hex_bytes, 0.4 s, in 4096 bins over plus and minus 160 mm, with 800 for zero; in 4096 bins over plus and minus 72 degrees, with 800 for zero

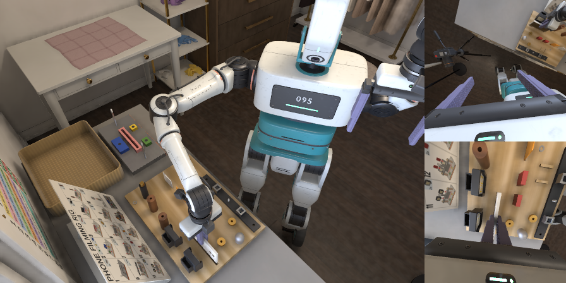R -41 959 421, 0 100 0, 76 0 65, 8. L 398 516 489, 0 100 0, -95 0 32, 128. Base. Camera 1052, -1 75 67, 100 1 0

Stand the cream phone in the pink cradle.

B328595D0800800800F5D800800800800800800000800800800
